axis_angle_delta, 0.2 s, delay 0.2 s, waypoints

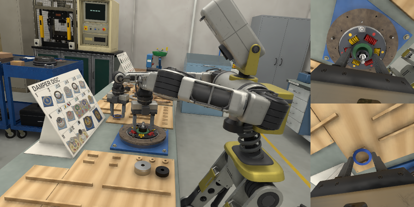R 555 -317 23, 0 0 -100, -95 30 0, 55. L 411 -92 54, 0 0 -100, -98 -18 0, 65. Base. Camera 412 813 457, -5 -95 -30, -100 3 8

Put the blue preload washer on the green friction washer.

right position: 0.0 0.0 1.0; gripper: 4.6
left position: 0.0 0.0 0.4; rotation: 0.08 0.18 0.98 0.5; gripper: 6.4
base: 0.0 0.0 0.0
